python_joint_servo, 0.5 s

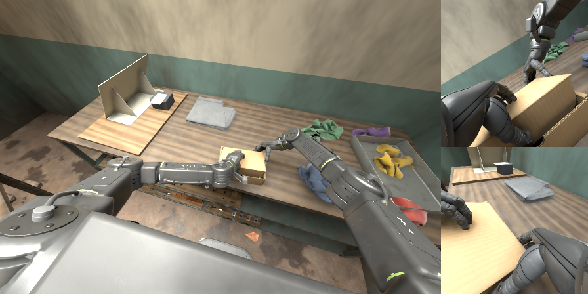R joints 59 16 -75 39 104 -59 -17, 567 -69 864, -52 27 -81, 74 61 -28, 81, tips 15 -15 102, 17 88 104, 4 89 105, -11 90 103, -24 88 86. L joints 40 33 -82 109 -8 -63 92, 482 16 903, 27 -25 -93, -96 4 -29, 61, tips 12 -2 104, 18 -73 105, 4 -78 105, -10 -76 102, -23 -71 91. Torso joints 826. Base. Head 15 53. Camera 123 19 1489, 59 15 -80, 25 -97 0
right.servo_j([1.027, 0.282, -1.313, 0.689, 1.816, -1.029, -0.301])
right.gripper.move(0.081)
right.move_thumb(0.015, -0.015, 0.102)
right.move_index(0.017, 0.088, 0.104)
right.move_middle(0.004, 0.089, 0.105)
right.move_ring(-0.011, 0.090, 0.103)
right.move_little(-0.024, 0.088, 0.086)
left.servo_j([0.706, 0.567, -1.426, 1.909, -0.145, -1.097, 1.608])
left.gripper.move(0.061)
left.move_thumb(0.012, -0.002, 0.104)
left.move_index(0.018, -0.073, 0.105)
left.move_middle(0.004, -0.078, 0.105)
left.move_ring(-0.010, -0.076, 0.102)
left.move_little(-0.023, -0.071, 0.091)
torso.move(0.826)
base.move(0.000, 0.000, 0.000)
head.move(0.254, 0.919)

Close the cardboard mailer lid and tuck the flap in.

right.servo_j([1.009, 0.288, -1.306, 0.700, 1.818, -1.003, -0.319])
right.gripper.move(0.076)
right.move_thumb(0.001, 0.009, 0.106)
right.move_index(0.018, 0.088, 0.104)
left.servo_j([0.697, 0.571, -1.430, 1.925, -0.144, -1.108, 1.609])
left.gripper.move(0.044)
left.move_thumb(0.013, -0.012, 0.104)
left.move_index(0.018, -0.069, 0.105)
left.move_middle(0.004, -0.072, 0.105)
left.move_ring(-0.011, -0.075, 0.102)
left.move_little(-0.024, -0.070, 0.091)
torso.move(0.825)
